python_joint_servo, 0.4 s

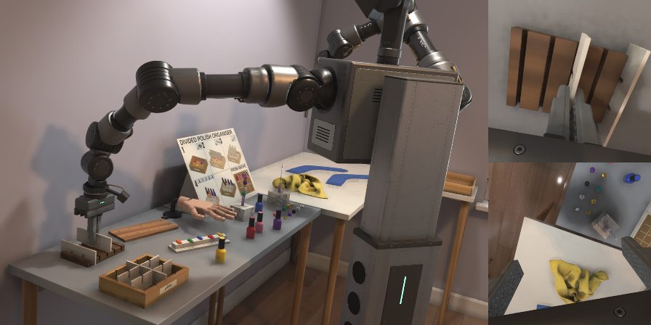R joints 136 2 -137 100 -38 39 -158, 516 -82 387, 0 0 -100, 26 97 0, 110. L joints 17 90 -67 71 -42 14 120, 221 764 54, 0 0 -100, -67 74 0, 3. Torso joints 777. Base. Camera -1186 908 628, 90 -37 -23, -35 -93 10
right.servo_j([2.372, 0.029, -2.387, 1.747, -0.671, 0.672, -2.760])
right.gripper.move(0.110)
left.servo_j([0.296, 1.569, -1.168, 1.237, -0.725, 0.247, 2.093])
left.gripper.move(0.003)
torso.move(0.777)
base.move(0.000, 0.000, 0.000)

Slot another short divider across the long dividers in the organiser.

right.servo_j([2.373, 0.029, -2.387, 1.748, -0.671, 0.672, -2.760])
left.servo_j([0.302, 1.776, -1.222, 1.500, -0.680, 0.257, 2.193])
left.gripper.move(0.000)
